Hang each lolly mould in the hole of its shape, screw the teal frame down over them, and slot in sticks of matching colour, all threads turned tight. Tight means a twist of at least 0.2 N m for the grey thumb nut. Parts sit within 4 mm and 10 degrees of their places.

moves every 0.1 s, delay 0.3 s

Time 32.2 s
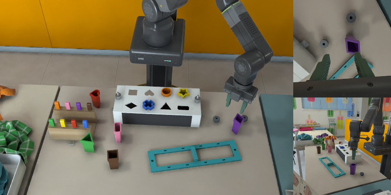C548 R588755458500600500583500444048e558639522

R499500502499500500500
hold
R499499501
hold
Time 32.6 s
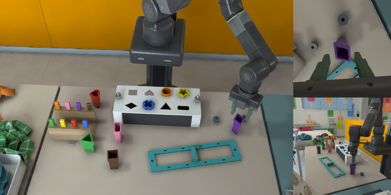C548 R590760457500600500584500446048e559641521

hold
hold
R498499501
hold
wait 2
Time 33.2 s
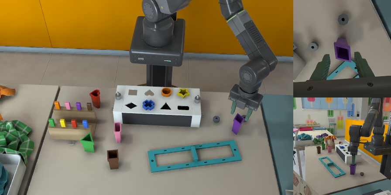C548 R589760457500600500584500446048e559641521

R500507500
R501515499
R500518500
R499515501
R499508501
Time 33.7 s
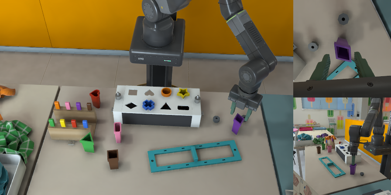C548 R590762456500600500584500446048e560643519

hold
hold
R499499501500500500484
hold
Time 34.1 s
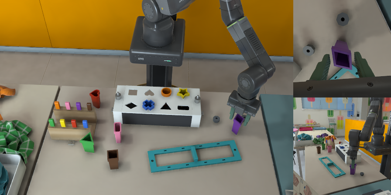C548 R590768456500600500584500446048e562645518

hold
hold
hold
R500499501500500500497
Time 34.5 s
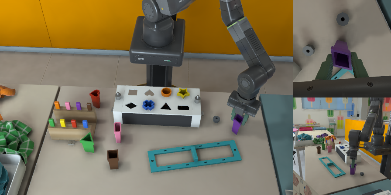C548 R590768456500600500584500446034e562645518

hold
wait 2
R499490501
R498480501500499500500
R494464502500498499500
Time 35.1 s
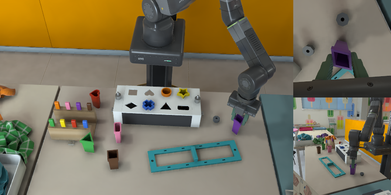C548 R590768456500600500584500446034e562646518

R487452503500496500500
R474450505500490500500
R462457508500485500500
R450471510500480500500
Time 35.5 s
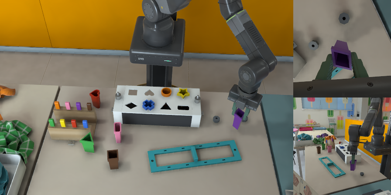C548 R587753456500600500586500449034e556638523

R442485511500477500500
R439494511500476500500
R438498511500476500500
R438499512500475501500
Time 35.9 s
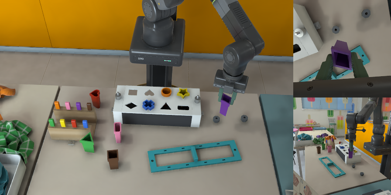C548 R567740460501600500597499475034e542627530

R438499512500475501500
R438499512500475500500
R438500512500476500500
R438499511500476501500
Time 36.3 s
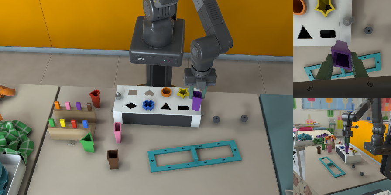C548 R536740465501600500599499517034e529621534

R438499511500475501500
R438500511500475501500
R439501511500475501500
R443503511500477501500
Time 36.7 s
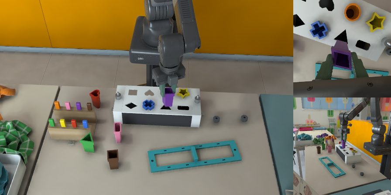C548 R509740469501600500586499552034e518619536

R449505510500480501500
R465509506500486500500
R482511503500492500500
R494507501
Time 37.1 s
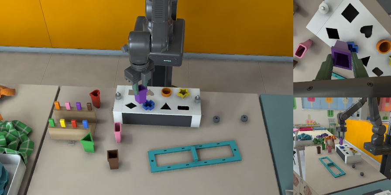C548 R485742473500600500565499576034e508619536

hold
hold
hold
hold
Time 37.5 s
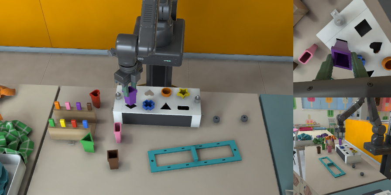C548 R482745473500600500561499579034e505620533

R501500501
R502500501
hold
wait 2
R501505501498500501500
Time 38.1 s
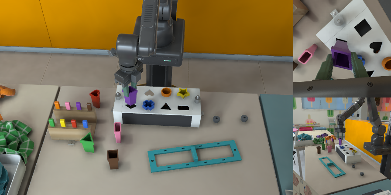C548 R483745473500600500561499579034e506620533

R501511501497500501500
R501515501
R500518500
R500523500
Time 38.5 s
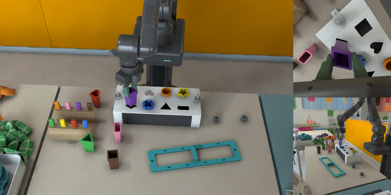C548 R483747473499600498561502579034e506620532

R500526501
R500523501
R500518501
R500513502
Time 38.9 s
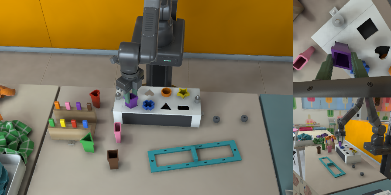C548 R483759473500600498561502579034e505625525

R500509501
R500505501
hold
hold
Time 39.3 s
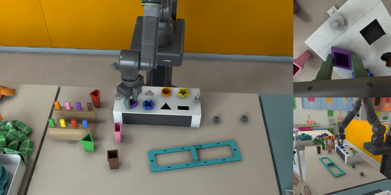C548 R483764473500600498561502579034e505628520

R500501501500500500505
hold
hold
hold
hold
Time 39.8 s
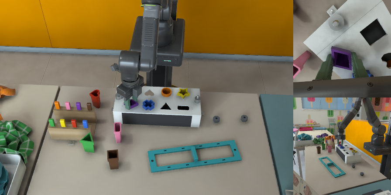C548 R483764473500600499561501579034e504628520

hold
R501497502
R501489502
R497477497499501501500
R491468491500503500500
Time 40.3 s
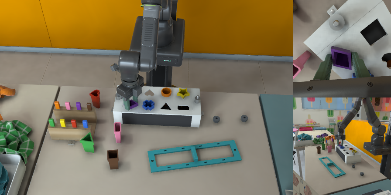C548 R483764473500600499561501579039e505628520

R480472481500507500521
R468486470500512500500
R460497461501515499500
R457500457501516499500
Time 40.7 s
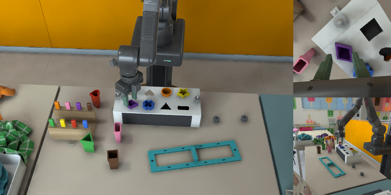C548 R479753468499600498566502575039e503624525

R456500457500516500500
R456501457500516500500
R458505459500515500500
R462511462500514501500
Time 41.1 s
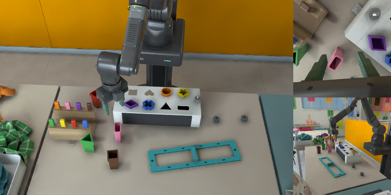C548 R463752452500600499580500560060e494634514

R471515471500511501500
R484516484500507500500
R494512494
hold
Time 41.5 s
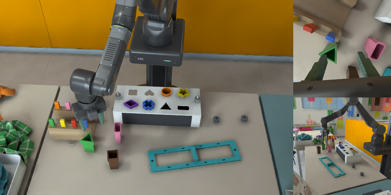C548 R444757433500600501592500540060e484649501

hold
hold
hold
R499508500499502501500
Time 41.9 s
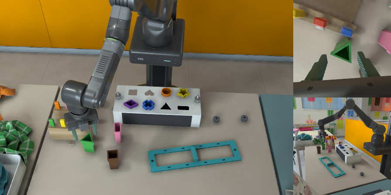C548 R443760431500600500593499538060e483652499

R498516499499503501500
R499518499
R500515500
R500508501
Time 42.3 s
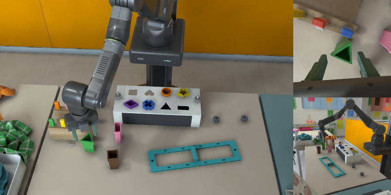C548 R442763431500600500594500535060e482654498

hold
R501499501
R501499501500500500484
hold
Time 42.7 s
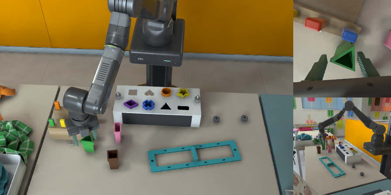C548 R442768431500600500594501535060e482656496

hold
hold
hold
hold
R501491501500500500497
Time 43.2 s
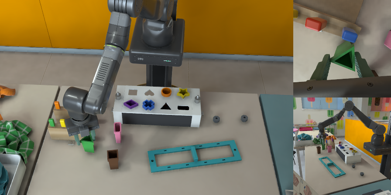C548 R442768431500600500594500535047e482656496

R501482501
R501470501
R501461501
R502455501
R505457503
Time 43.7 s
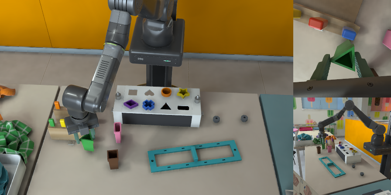C548 R442761431500600500594500535047e483653499

R512470507
R521484511500499500500
R534493517500498500500
R545497523500498500500
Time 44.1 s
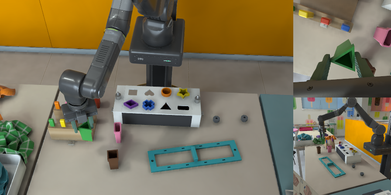C548 R443745432500600500594501535047e486644505

R552499527500498500500
R554499528500498500500
R554499528501498500500
R554499529501497499500
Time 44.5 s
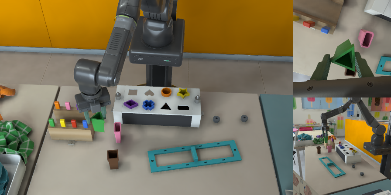C548 R462742441499600499593501538047e496634513

R553499528500497499500
R553499528500498500500
R554500528500498500500
R553500528500498499500
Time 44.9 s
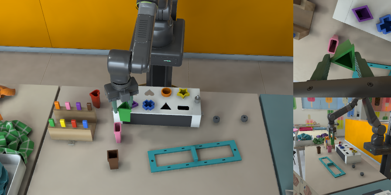C548 R486742454500600500591500542047e507626523

R549499527501498499500
R543500523501498499500
R529505515
R514508508500499500500
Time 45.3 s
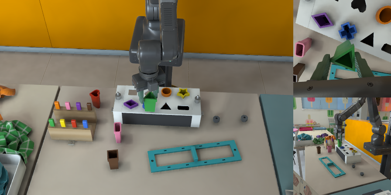C548 R508742466500600500590500544047e517620533

R504506503
hold
R500499501500500499500
R500499501
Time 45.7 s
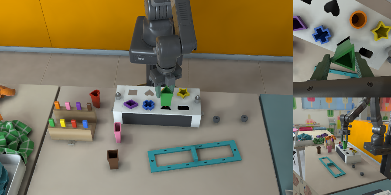C548 R517745471499600500589500546047e521620535

hold
hold
hold
R499499501
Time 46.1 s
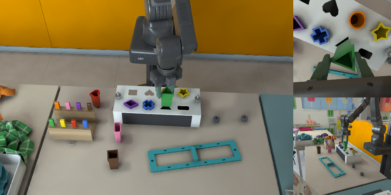C548 R517745471500600500589500546047e520620534

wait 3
R499505500498500501500
R500511500
R500515501499500501500
R500518501
R500522501
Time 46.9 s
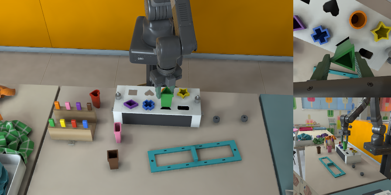C548 R516747470499600499589501546047e521620533

R500526501
R500523501
R499518501
R499513501
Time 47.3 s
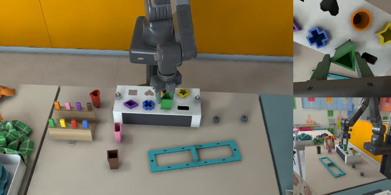C548 R517757470499600498589502546047e523624526

R500509501
R500504502
hold
hold
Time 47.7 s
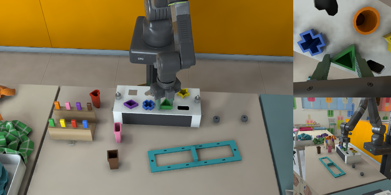C548 R516764470499600498589502546047e523628521

R500501501499500500505
hold
R500501501500500500500
hold
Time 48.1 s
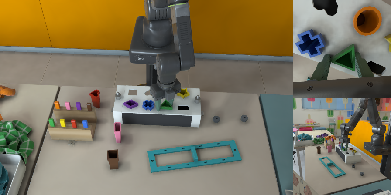C548 R517764470499600498589502546047e523628521

hold
hold
R500496502
R500487502
R498478498
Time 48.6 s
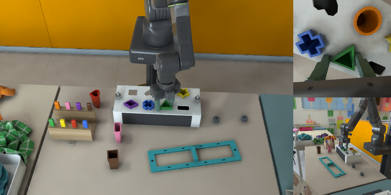C548 R516764470499600498589501546052e523628521

R493474493500501500500
R483479483500503500500
R472490469500505500500
R464498459500506500500
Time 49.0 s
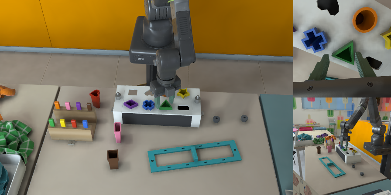C548 R515755468499600498589501545052e522624526

R459500454501507500500
R457499453501508500500
R457500453500508500500
R458500453499508500500
